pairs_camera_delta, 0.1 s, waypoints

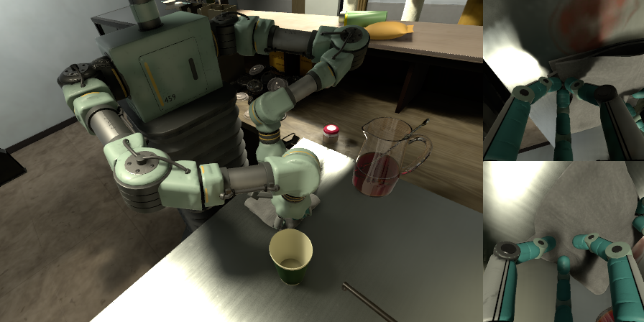R 124 149 673, 6 54 84, 61 -69 40, 25, tips 0 -20 145, 19 11 146, -17 10 146. L 104 66 768, 16 85 51, 85 14 -50, 6, tips 0 11 148, 9 -6 148, -9 -6 147. Camera 1519, -15 -72 -68

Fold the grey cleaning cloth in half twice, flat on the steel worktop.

R: position x=+0 y=+1 z=+1 rotation rx=-0.3 ry=-0.1 rz=+0.1 grip=+3 thumb thumb_x=+0 thumb_y=-2 thumb_z=+1 index index_x=+1 index_y=+0 index_z=+0 middle middle_x=-1 middle_y=+1 middle_z=+1 | L: position x=+0 y=+1 z=-1 rotation rx=-0.1 ry=-0.2 rz=-0.4 grip=-6 thumb thumb_x=+0 thumb_y=-1 thumb_z=-1 index index_x=-3 index_y=+3 index_z=-2 middle middle_x=+6 middle_y=+5 middle_z=+0
